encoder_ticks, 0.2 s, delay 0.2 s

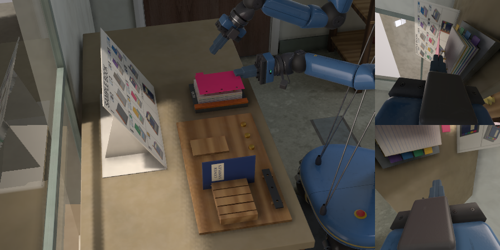R joints -5 7 110 0 -77 -86, 603 -168 109, 64 6 -76, 77 0 64, 0. L joints -48 3 81 -94 -55 8, 546 -31 88, 99 11 -1, -1 -2 -100, 0. Torso joints 658. Base. Camera 877 1413 1109, -8 -76 -64, -99 14 -5
1987,2129,3300,2045,1171,1073,0,1501,2077,2974,983,1426,2142,0,658,0,0,2048

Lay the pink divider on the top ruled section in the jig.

1987,2129,3300,2045,1172,1073,0,1468,2129,2873,950,1391,2188,0,658,0,0,2048
